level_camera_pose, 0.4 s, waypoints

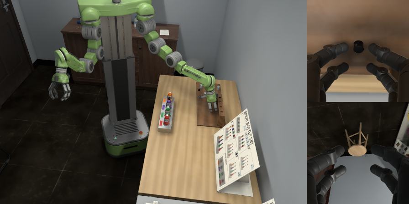R -547 965 1167, -12 87 -49, 97 0 -24, 40, tips 18 -28 146, 18 28 147, -18 28 146, -18 -28 146. L 468 1225 1381, 30 95 -4, 13 0 99, 29, tips 19 23 146, 18 -22 146, -18 -23 147, -18 23 147. Base. Camera 1254, 1 65 76, 100 -2 0
R363741542488587451597500476040t500500500i500500500m500500500r500500500 L617806595530595496513500599029t500500500i500500500m500500500r500500500 B500500500

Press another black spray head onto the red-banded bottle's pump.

R363741542488587452597500475040 L617806596530595496513500599023t500496500i500504500m500505500r500494500
